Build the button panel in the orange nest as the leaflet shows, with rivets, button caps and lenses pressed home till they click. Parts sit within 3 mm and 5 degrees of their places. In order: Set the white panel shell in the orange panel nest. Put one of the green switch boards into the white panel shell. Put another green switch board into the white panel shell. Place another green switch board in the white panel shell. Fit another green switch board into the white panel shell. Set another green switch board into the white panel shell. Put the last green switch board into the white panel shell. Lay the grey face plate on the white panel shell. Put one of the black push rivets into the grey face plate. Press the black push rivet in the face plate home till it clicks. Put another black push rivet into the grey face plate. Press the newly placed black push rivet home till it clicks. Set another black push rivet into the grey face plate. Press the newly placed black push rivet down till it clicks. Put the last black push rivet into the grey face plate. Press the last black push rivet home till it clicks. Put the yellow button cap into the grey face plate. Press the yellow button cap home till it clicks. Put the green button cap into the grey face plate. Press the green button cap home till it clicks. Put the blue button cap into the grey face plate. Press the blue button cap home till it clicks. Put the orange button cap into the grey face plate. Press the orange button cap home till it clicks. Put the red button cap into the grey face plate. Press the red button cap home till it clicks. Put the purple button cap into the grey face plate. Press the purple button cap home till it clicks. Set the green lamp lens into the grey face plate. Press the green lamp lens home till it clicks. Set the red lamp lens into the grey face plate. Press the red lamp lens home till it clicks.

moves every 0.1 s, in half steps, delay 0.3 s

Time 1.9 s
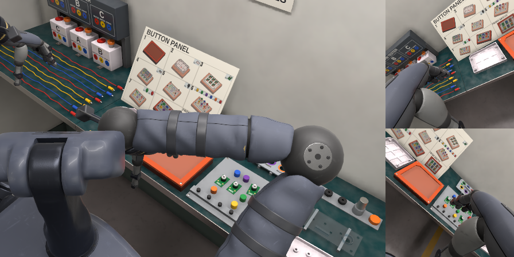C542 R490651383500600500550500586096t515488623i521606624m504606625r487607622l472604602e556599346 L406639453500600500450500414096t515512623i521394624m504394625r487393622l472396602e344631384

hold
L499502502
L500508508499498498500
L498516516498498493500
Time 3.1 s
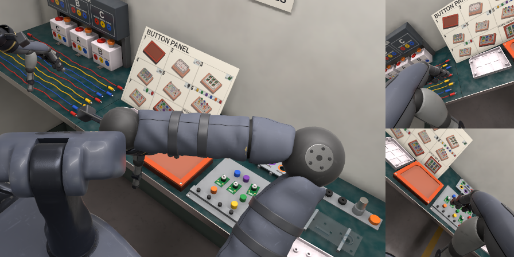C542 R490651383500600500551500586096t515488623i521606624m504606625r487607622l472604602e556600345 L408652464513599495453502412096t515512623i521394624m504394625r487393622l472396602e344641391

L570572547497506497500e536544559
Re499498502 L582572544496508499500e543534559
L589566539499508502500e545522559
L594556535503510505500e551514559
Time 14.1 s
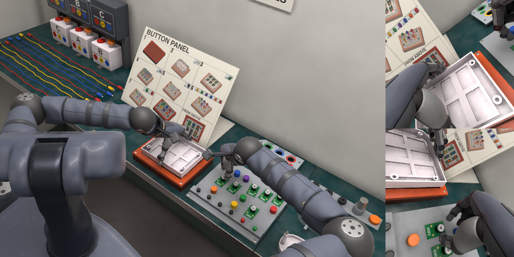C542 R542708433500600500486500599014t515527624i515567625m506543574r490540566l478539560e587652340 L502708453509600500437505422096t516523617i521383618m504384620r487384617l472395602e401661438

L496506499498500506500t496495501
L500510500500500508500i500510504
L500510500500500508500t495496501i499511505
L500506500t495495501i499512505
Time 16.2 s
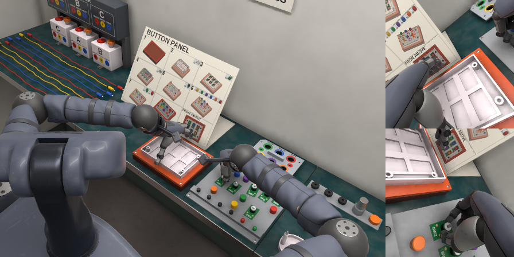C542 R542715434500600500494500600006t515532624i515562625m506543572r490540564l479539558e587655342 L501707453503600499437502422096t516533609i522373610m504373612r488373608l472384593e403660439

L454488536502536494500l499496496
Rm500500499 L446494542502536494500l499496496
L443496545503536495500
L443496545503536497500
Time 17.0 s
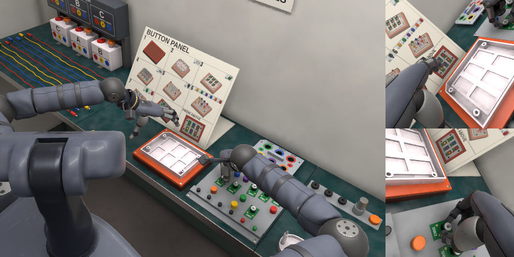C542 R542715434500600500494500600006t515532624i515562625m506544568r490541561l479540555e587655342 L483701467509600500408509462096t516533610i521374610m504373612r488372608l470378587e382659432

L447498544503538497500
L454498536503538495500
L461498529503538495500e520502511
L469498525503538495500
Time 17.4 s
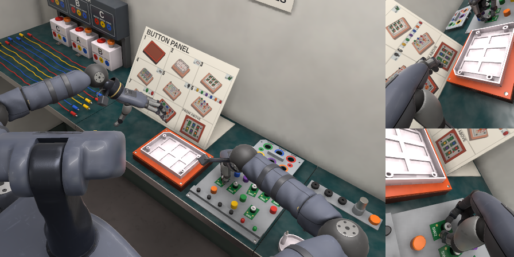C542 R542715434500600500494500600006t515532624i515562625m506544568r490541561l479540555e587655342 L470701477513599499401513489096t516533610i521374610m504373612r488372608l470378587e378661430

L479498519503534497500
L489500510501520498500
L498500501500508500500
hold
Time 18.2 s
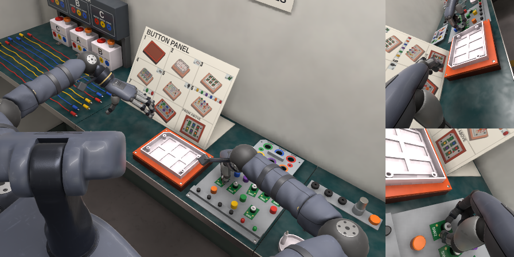C542 R542715434500600500494500600006t515532624i515561625m506544568r490541561l479540555e587655342 L461700484517598496404518524096t516533610i521374610m504373612r488372608l470378587e384663433

R475444516499498496500
R452452535499498496500
R431468552500498494500
R419484558500498494500e437486577
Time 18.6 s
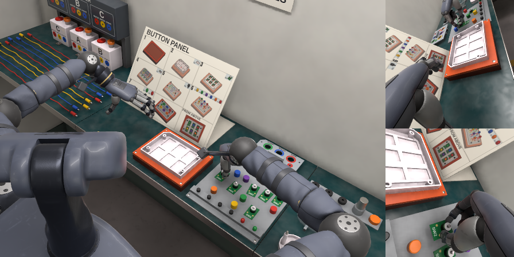C542 R540708435501600500494500600006t515532624i515562625m506544568r490541561l479540555e586651343 L462700484517598496404517524096t516533610i521374610m504373612r488372608l470378587e384663433

R417494559500498494500e429486575
R419498560500498494500e424492569
R419500560500498494500e419500564
R419500560500498494500e415504559
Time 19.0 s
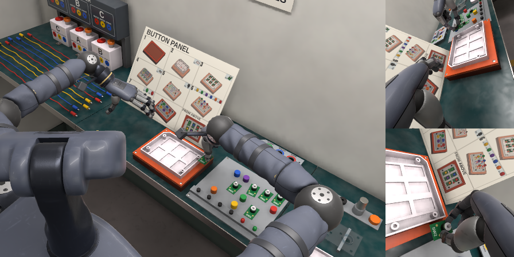C542 R525702446505600499492501600006t515532624i515562625m506544568r490541561l479540555e576647356 L462700484517598496404517524096t516533610i521374610m504373612r488372608l470378587e384663433

R419502558502498494500e412506552
R429506552502498494500e419522541
R444514541501498496500e429530533
R469520523501498498500e461530517
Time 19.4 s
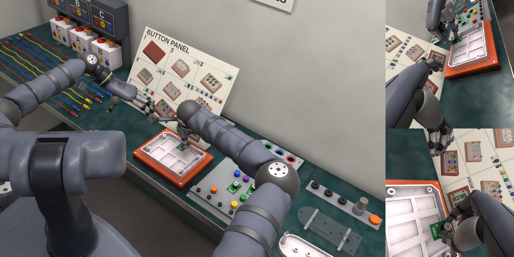C542 R507702459510599498490503599006t515532624i515562625m506544568r490541561l479540555e557647371 L462700484517598496404517524096t516533610i521374610m504373612r488372608l470378587e384663433

R490522508e486524507
R500516500e497516503
hold
hold
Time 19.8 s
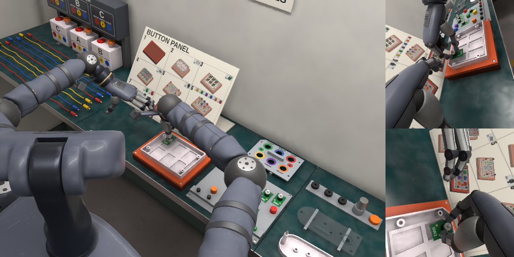C542 R497705467513599498489503599006t515532624i515562625m506544568r490541561l479540555e542652379 L461700484517598496404517524096t516533610i521374610m504373612r488372608l470378587e384663433

hold
R500504500
R502508501
R502508501
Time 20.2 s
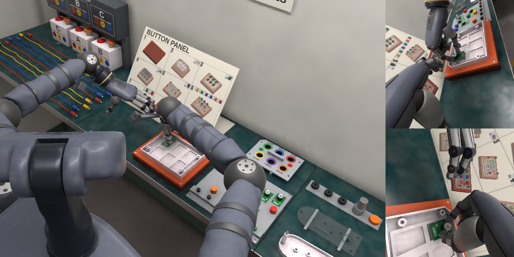C542 R497707467513599499489503599006t515532624i515562625m506544568r490541561l479540555e542654379 L461700484517598496404517524096t516533610i521374610m504373612r488372608l470378587e384663433

R500506500
R496504499
R492502498
R496502499502500507500
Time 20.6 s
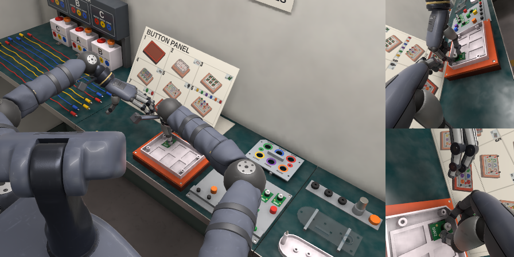C542 R497708467513599499489503599006t515532624i515562625m506544568r490541561l479540555e542655379 L462700484517598496404517524096t516533610i521374610m504373612r488372608l470378587e384663433

R502504499502500515500
R507504498501500519500t501503500
R506502500502500517500t501502500
R504500499501500511500t500501500i500499500
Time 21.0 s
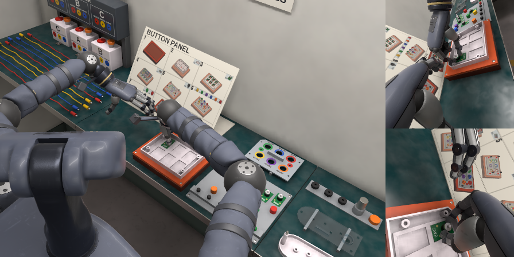C542 R496709467509600500489501599006t514532624i515561625m506544568r490541561l479540555e543655379 L461700484517598496404517524096t516533610i521374610m504373612r488372608l470378587e384663433

R502498499t500499500i500501500
Rt500497500i500502500
Ri500502500
hold
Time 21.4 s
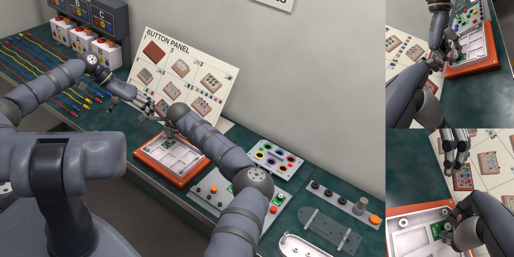C542 R497709467499600501489499599006t515532624i515562625m506544568r490541561l479540555e547658377 L462700484517598496404517524096t516533610i521374610m504373612r488372608l470378587e384663433

Rt500498500i500502500m500500502r500500502l500500502
R500496500t500498500i499503500m500499503l500499503
R500484500m500499504
R505472497m500500502r500500502l500499503
R523466483t500499500i500501500m500500502
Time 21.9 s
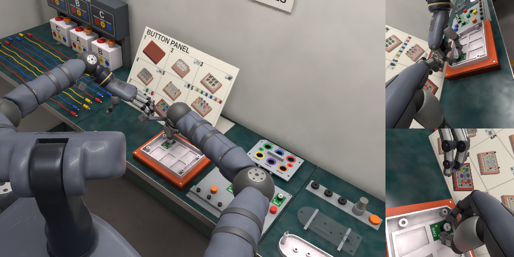C542 R497709467499600501489499599010t515529624i516564625m506544569r490541562l479540555e548658377 L462700484517598496404517524096t516533610i521374610m504373612r488372608l470378587e384663433

R544466466m500501502r500500502
R569476450500498500500e574486461
R582490439r500499501e586492446
R587498436498498499500e584496439
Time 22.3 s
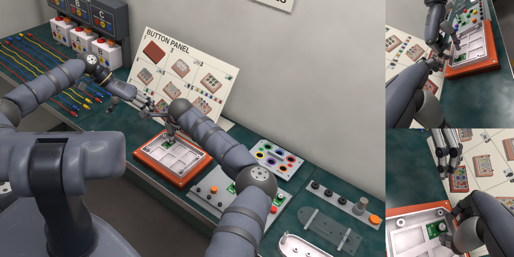C542 R499704465499600501489499599013t515527624i515567625m506543572r490541564l478539559e550656376 L461700484517598496404517524096t516533610i521374610m504373612r488372608l470378587e384663433

R587502436498498499500e580498432 L500500500
R587500436498496499500
R587500434
R587500434
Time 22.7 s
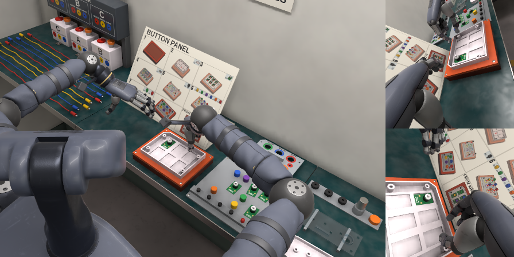C542 R516701453500600501488499599014t515527624i515567625m506544574r490540566l478539560e568654364 L462700484517598496404517524096t516533610i521374610m504373612r488372608l470378587e384663433

R587504436500498500500
R579512442498496499500e547504423
R569522450e534506432
R546530466500498500500e520514456
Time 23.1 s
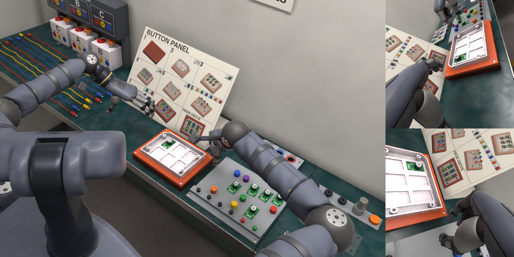C542 R535701438500600501486499599014t515527624i515567625m506544574r490540566l478539560e584655347 L462700484517598496404517524096t516533610i521374610m504373612r488372608l470378587e384663433

R523534481500498500500e511512474
R508522494e502508494
hold
hold
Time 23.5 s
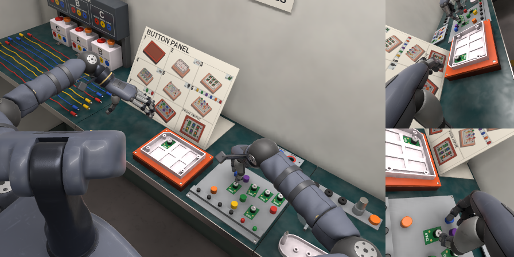C542 R550705427500600501484499599014t515527624i515567625m506544574r490540566l478539560e591657332 L462700484517598496404517524096t516533610i521374610m504373612r488372608l470378587e384663433

hold
R499514502
R499530502t500503500i500497500
R499532502t500504500i500496500
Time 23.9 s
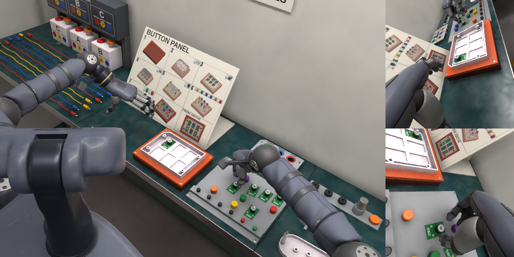C542 R551708427500600500483500599014t515527624i515567625m506544574r490540566l478539560e592658331 L461700484517598496404517524096t516533610i521374610m504373612r488372608l470378587e384662433

R500524500
R500514500t500504500i500496500
R500506500t500501500i500498500
R500502500t501503499i501496499m500500498r500501498l501500498
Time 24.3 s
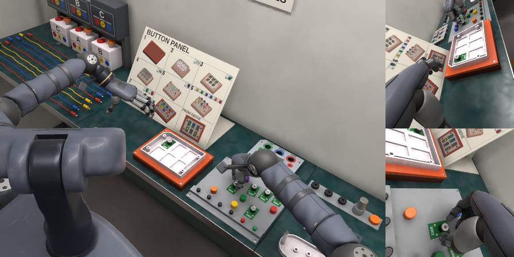C542 R551713427500600500483500599011t515529624i515565625m506544574r490540566l478539560e591661331 L462700484517598496404517524096t516533610i521374610m504373612r488372608l470378587e384662433

Rt501504499m500500497r500500497
Rm500500497l501500497
Rm500500497r500500497
Rm500500497l500501498
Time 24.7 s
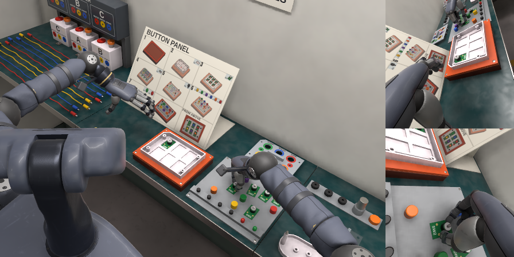C542 R551715427500600500483500599007t515531624i515562625m506544574r490540565l479539559e591662331 L462700484517598496404517524096t516533610i521374610m504373612r488372608l470378587e384662433

hold
R500498500r499501499
R500488500
R498472501
R488452505499498498500
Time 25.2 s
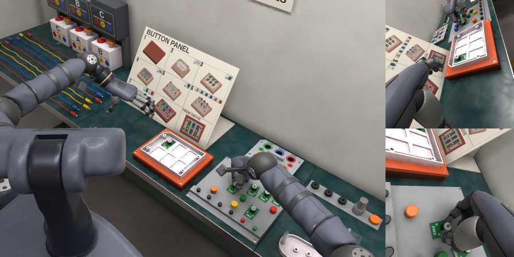C542 R551715427500600500483500599006t515532624i516562625m507544569r491540561l479540556e591662331 L462700484517598496404517524096t516533610i521374610m504373612r488372608l470378587e384662433

R472442511499498496500
R446452525499498496500e480472546
R420470537499498496500e466476568
R408486542500500494500e455482577
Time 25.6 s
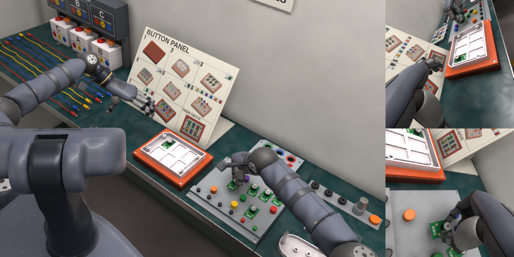C542 R550709427501600500483500599006t515532624i516562625m507544568r490541561l479540555e591659332 L462700484517598496404517524096t516533610i521374610m504373612r488372608l470378587e384662433

R406496544500500494500e448492580
R406498544499500496500e441494578
R405500541499498496500e436490572
R407500542502498494500
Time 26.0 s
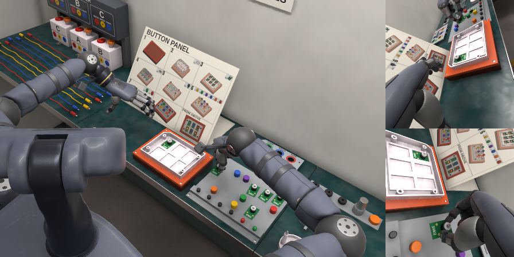C542 R537702433504600499482501598006t515532624i516562625m507544568r490541561l479540555e584654346 L462700484517598496404517524096t516533610i521374610m504373612r488372608l470378587e384662433

R406500544502498494500
R407500542
R409502541499500496500
R418506537500500494500e415494548
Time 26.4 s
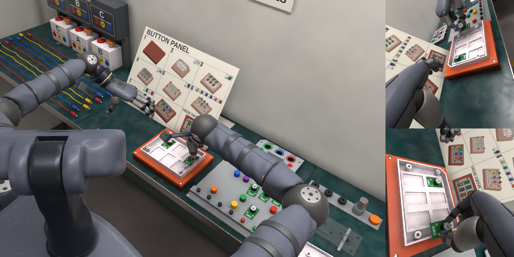C542 R513702445508600499481503598006t515532624i516562625m507544568r490541561l479540555e570653363 L462700484517599496404517524096t516533610i521374610m504373612r488372608l470378587e384663433

R432512530502498494500e429496535
R461520517
R488524505
R502514501
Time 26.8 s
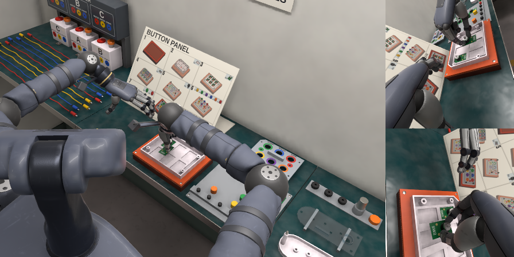C542 R494702454512599498481505598006t515532624i516562625m507544568r490541561l479540555e551652375 L462700484517598496404517524096t516533610i521374610m504373612r488372608l470378587e384662433

hold
hold
hold
R500504500502502501500
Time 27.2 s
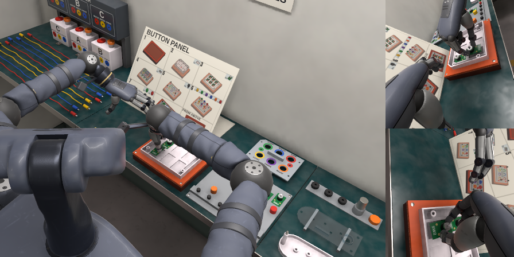C542 R489707456514599499480504598006t515532624i516562625m507544568r490541561l479540555e546654377 L462700484517598496404517524096t516533610i521374610m504373612r488372608l470378587e384662433

R501508498502504499500
R501508498
R498506499
R496504499
